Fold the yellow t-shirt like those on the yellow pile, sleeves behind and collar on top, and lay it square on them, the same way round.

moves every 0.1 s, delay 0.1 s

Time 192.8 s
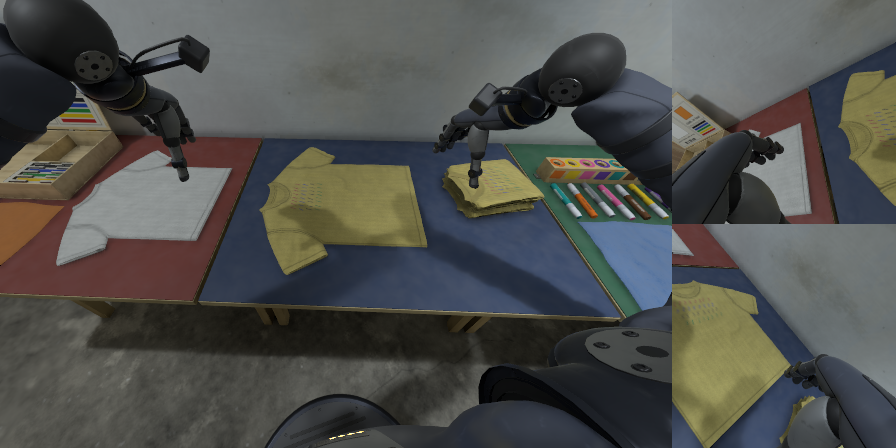C549 R558576356500600500470500595096t515488623i521606624m504606625r487607622l472604602e625561290 L433566347500600500530500405096t515512623i521394624m504394625r487393622l472396602e385549275

hold
B502500495
B508500481
R501500500 B515499462
L502501503 B521499446
L503501503 B525499438
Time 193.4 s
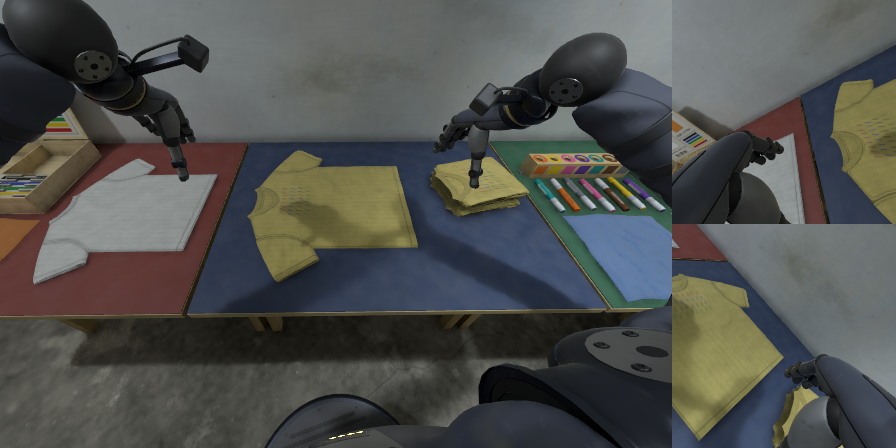C549 R559576356500600500470500595096t515488623i521606624m504606625r487607622l472604602e625561292 L433566347500600500530500405096t515512623i521394624m504394625r487393622l472396602e384550271

L502500501 B526499437
B525499440
B520499450
B514499465
L499499498 B506500484
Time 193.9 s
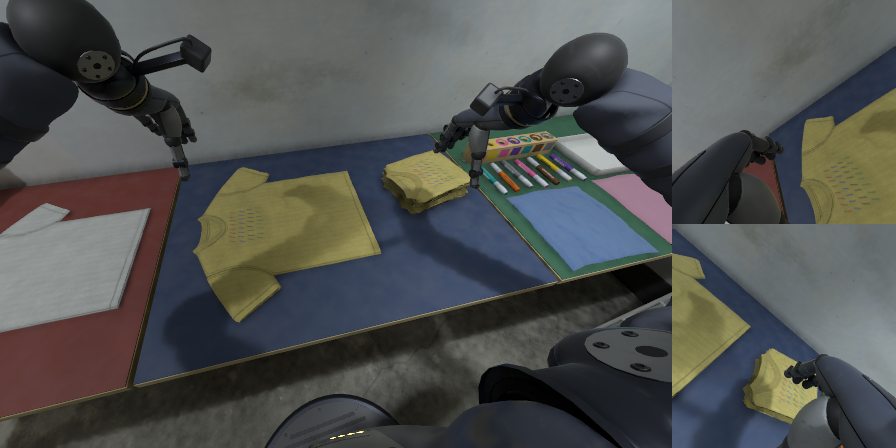C549 R558576356500600500470500595096t515488623i521606624m504606625r487607622l472604602e625561290 L434566347500600499530499405096t515512623i521394624m504394625r487393622l472396602e384549272

R498499498 L498499497
hold
R499499499
hold
hold
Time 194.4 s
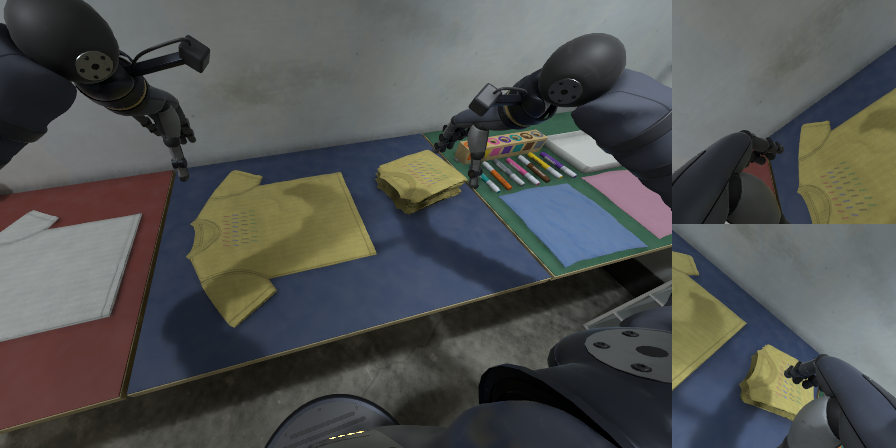C549 R558576356500600500470500595096t515488623i521606624m504606625r487607622l472604602e625561290 L433566347500600500530500405096t515512623i521394624m504394625r487393622l472396602e385550275

hold
hold
hold
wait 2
R499500500500500501500
R496500499499501502500
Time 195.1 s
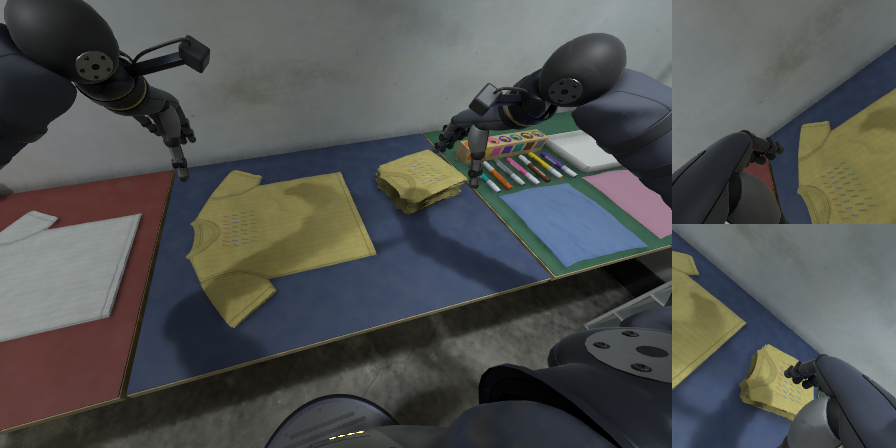C549 R558576356500600500470500595096t515488623i521606624m504606625r487607622l472604602e625561290 L433566347500600500530500405096t515512623i521394624m504394625r487393622l472396602e385550275

R493501498498501505500
R489503498496502508500e500500500
R485503497495503511500e499500501
R480503496493504513500e499502502
R476503494491505516500e498502503
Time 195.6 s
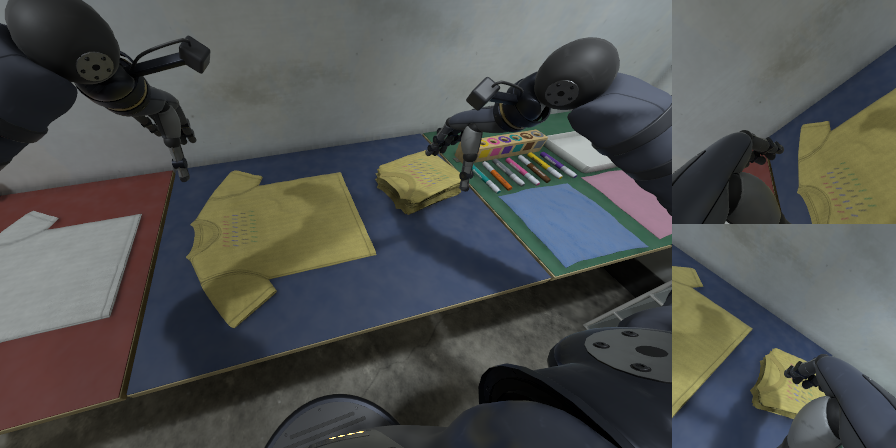C549 R553577355489599495473502596096t515488623i521606624m504606625r487607622l472604602e625562290 L433566347500600500530500405096t515512623i521394624m504394625r487393622l472396602e385550275

R473502494489506519500e499502502
R471500493487507521500e498503503
R469497492484508523500e498504503
R467495491481510525500e498504503
R466493492478511527500e498504503
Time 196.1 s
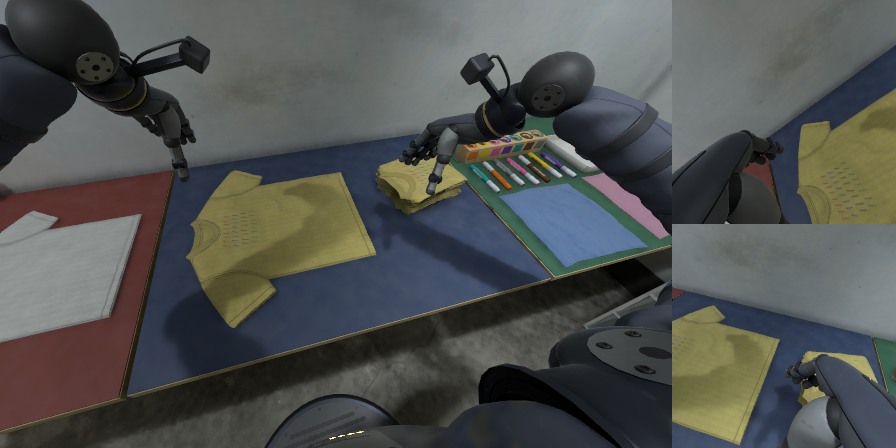C549 R537577350454586477482516597096t515488623i521606624m504606625r487607622l472604602e624564292 L433566347500600500530500405096t515512623i521394624m504394625r487393622l472396602e385550275

R466489493474513528500e497505504
R468485495470514529500e497504504
R469483497467515529500e497504504
R471481500463516529500e496505505
R475479504459516529500e496505505
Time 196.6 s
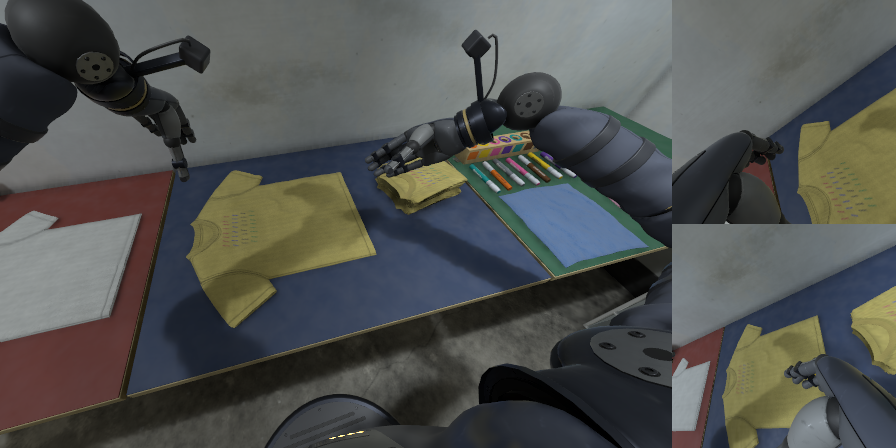C549 R518569346414534463486555582096t515488623i521606624m504606625r487607622l472604602e622566294 L433566347500600500530500405096t515512623i521394624m504394625r487393622l472396602e385550275

R479478509456516529500e496505505
R482480515452516528500e496504506
R486484520448516528500e495504506
R491488525445516527500e495504506
R494494529443515527500e495504506
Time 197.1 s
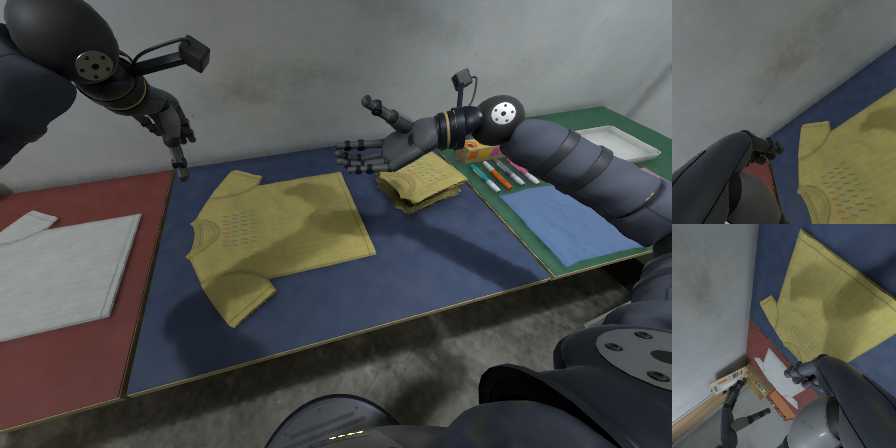C549 R506555354407463495463590523096t515488623i521606624m504606625r487607622l472604602e619568298 L433566347500600500530500405096t515512623i521394624m504394625r487393622l472396602e385550275

R496500531441513527500
R496508530439511526500
R494514527438509525500
R490517522438507526500e491504510
R486518516438505526500
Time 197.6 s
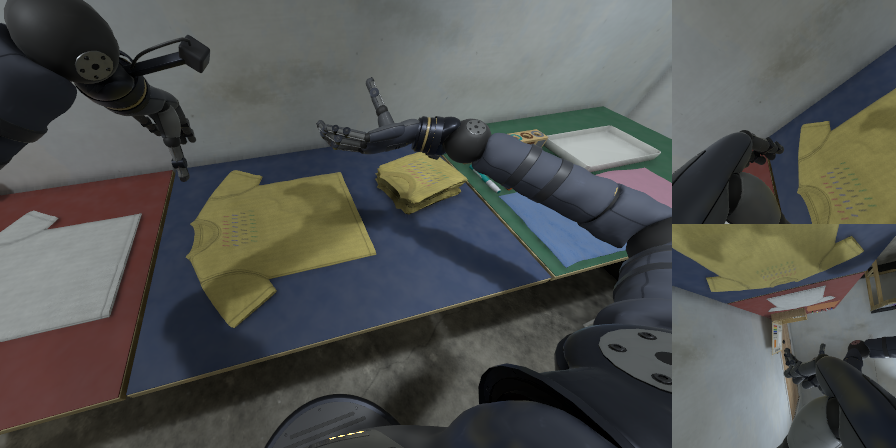C549 R505557372436460566424544453096t515488623i521606624m504606625r487607622l472604602e615572302 L433566347500600500530500405096t515512623i521394624m504394625r487393622l472396602e385550275

R481517512437504527500
R479513510440506526500
R483508509451511521500
R491503507465515513500
R498502505476517506500
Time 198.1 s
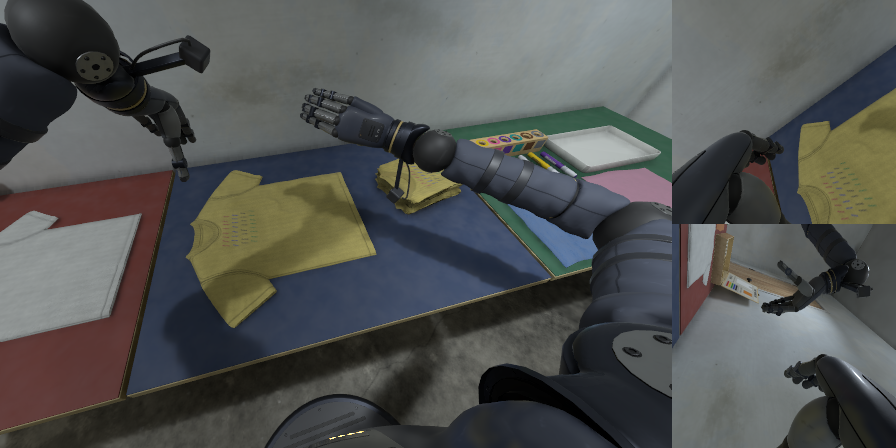C549 R496567380452522585419453466096t515488623i521606624m504606625r487607622l472604602e608573309 L433566347500600500530500405096t515512623i521394624m504394625r487393622l472396602e385550275

R503503503481517503500
R505506501482516501500e493502506
R506508499482515500500e493501506
R507512496481514500500e493498506
R509517493480514501500e496498504
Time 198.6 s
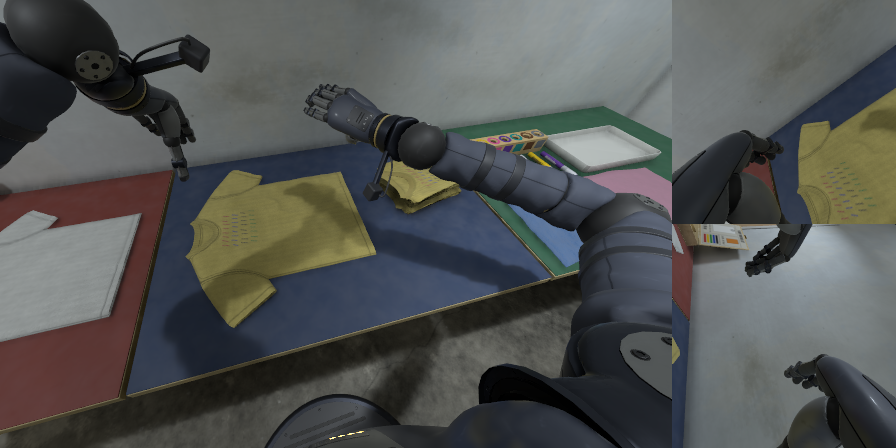C549 R498571381475553581419443513096t515488623i521606624m504606625r487607622l472604602e604572313 L433566347500600500530500405096t515512623i521394624m504394625r487393622l472396602e385549275

R510523491477515501500e495499505
R510528489475516502500e495499505
R511532488473517503500e495498505
R512533486473517504500e495497504
R512532485473518504500e496498504
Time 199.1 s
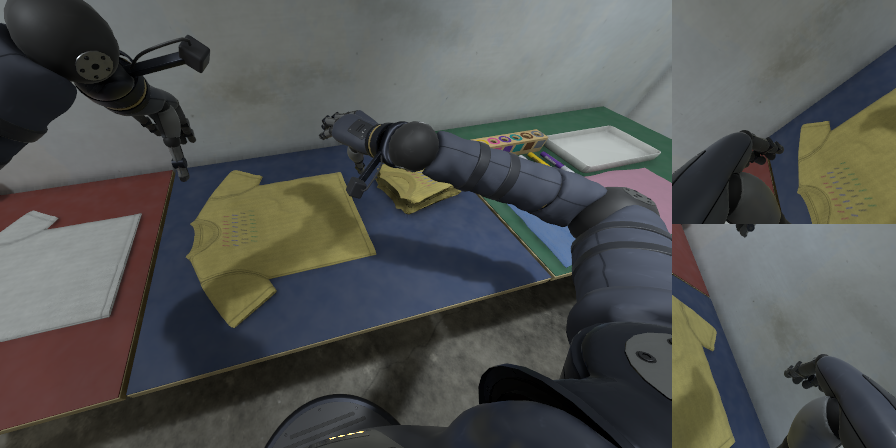C549 R504585375492583555431456557096t515488623i521606624m504606625r487607622l472604602e602571315 L433566347500600500530500405096t515512623i521394624m504394625r487393622l472396602e385550275

R511530484475518503500e496499504
R511527484478517502500e496499503
R510522486482515501500e498499502
R509517487485513500500e498499502
R508514489488511500500e498499502
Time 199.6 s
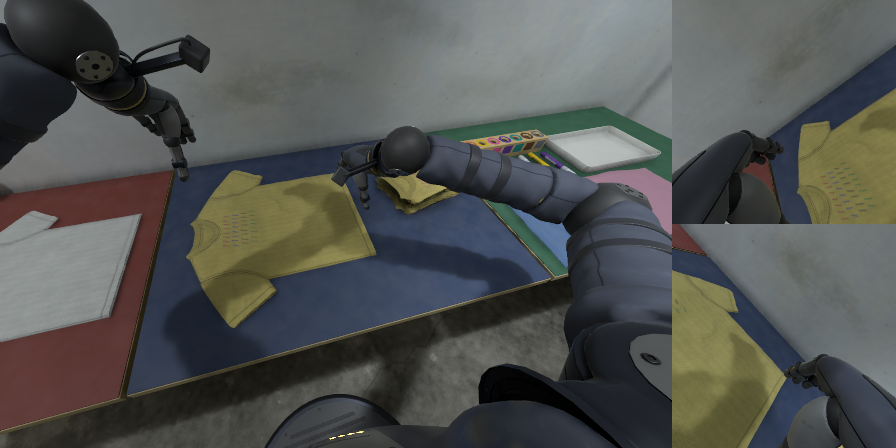C549 R510601366498599516456485589096t515488623i521606624m504606625r487607622l472604602e600571317 L433566347500600500530500405096t515512623i521394624m504394625r487393622l472396602e385550275

R506510491491509500500e497499502
R505507493493506499500e499500501
R503504496496504499500e499499501
R501502498498502500500
hold
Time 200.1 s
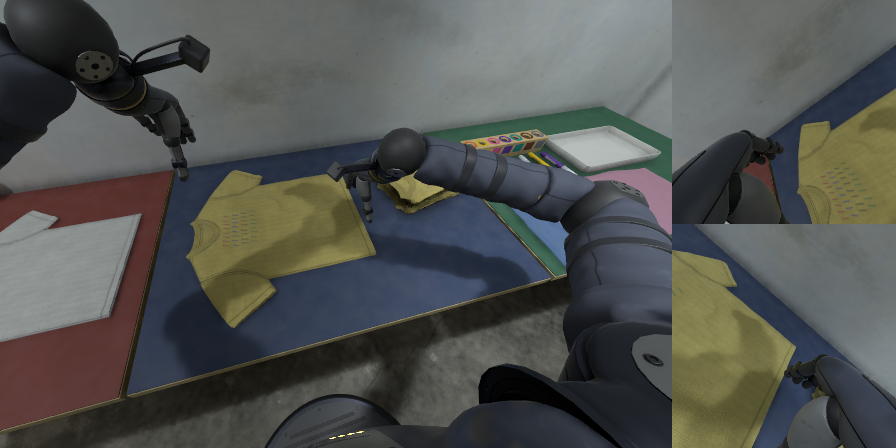C549 R513606361500600500470500595096t515488623i521606624m504606625r487607622l472604602e599570318 L433566347500600500530500405096t515512623i521394624m504394625r487393622l472396602e385550275

hold
R500500500t500501500i500499500m500499500r500499500 L500501499t500499500i500501500m500501500r500501500
R500501500t500509501i500491501m500491500r500491500l500493504 L499506498t500491501i500509501m500509500r500509500l500507504
R500503500t500511501i500487501m500488500r500488500l500491505 L497513496t500489501i500513501m500512500r500512500l500509505
R500504500t500515501i500486501m500488500r500488500l501491504 L496518495t500485501i500514501m500512500r500512500l500509504
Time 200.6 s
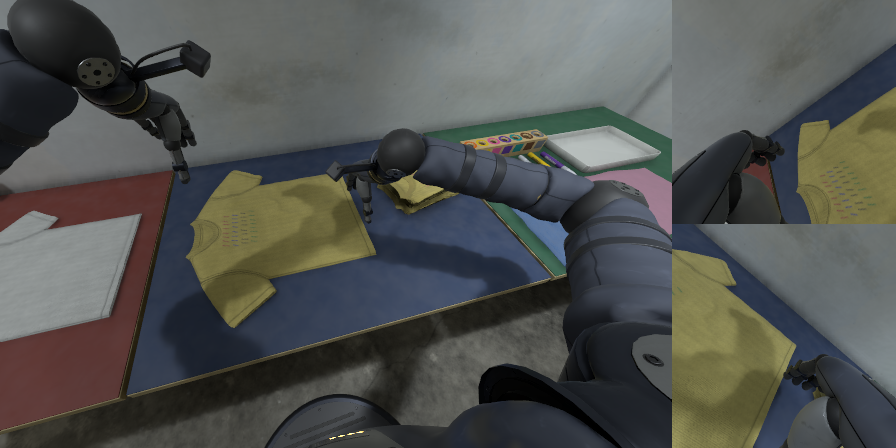C549 R513607361500600500470500595092t515493624i521600625m504601625r488601622l472601604e599570318 L433568347500600500530500405092t515507624i521400625m504399625r488398622l472399604e384550274

R500505500t500513500i500488500m500488500r500488500l501490504 L496520494t500487500i500512500m500512500r500512500l501510504
R500505499t500513500i500488500m500488500r500488500l500492503 L496522494t500487500i500512500m500512500r500512500l501508503
R500505499t500511500i500490500m500488500r500488500l500490502 L496525493t500489500i500510500m500512500r500512500l500510502
R500505500t500506500i500495500m500495500r500495500l500494501 L495527492t500494500i500505500m500505500r500505500l500506501
R500506500t500504500i500497500m500495500r500495500l500496500 L495528492t500496500i500503500m500505500r500505500
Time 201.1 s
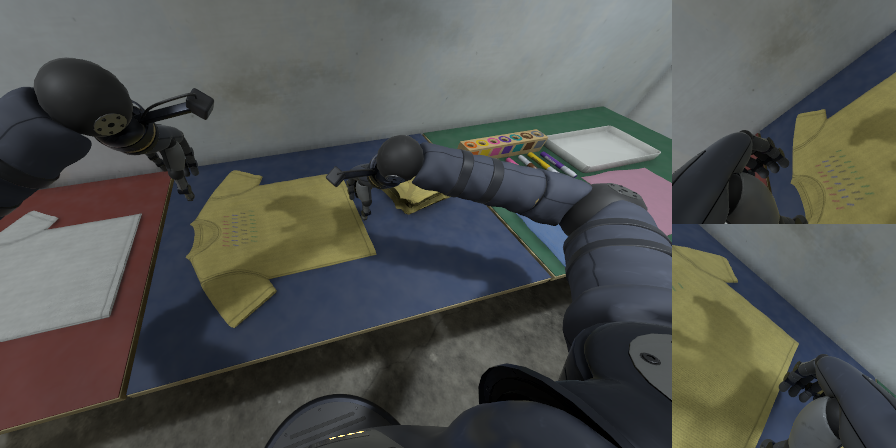C549 R513609361500600500470500595054t515512624i521581626m504583625r488583622l472585610e599571317 L431580343500600500530500405054t515488624i521419626m504418625r488417622l473415610e381557270

R500506500t500503500i500498500m500499500l500497499 L494529492t500497500i500502500m500501500l500503499
R500506500t500511499i500493499m500496499 L494530492t500489499i500507499m500504499
R500506500t500502500i500498500m500499500 L495530491t500498500i500502500m500501500e492511486
R500507500t500498500i500501500m500499500 L495529491t500502500i500499500m500501500
R500506500 L495529492
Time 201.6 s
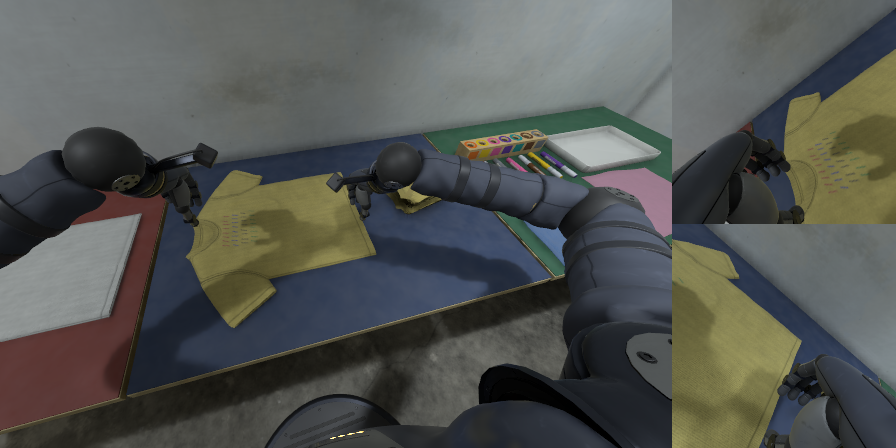C549 R514613361500600500470500595043t515519624i521576625m504579625r488579622l473581609e599573317 L428595339500600500530500405043t515481624i521424625m504421625r488421622l473419609e377564263

R500506500 L495528492
R500506500 L495527492
R500506500 L495526492
R500505499 L496524493
R500505499 L496521494
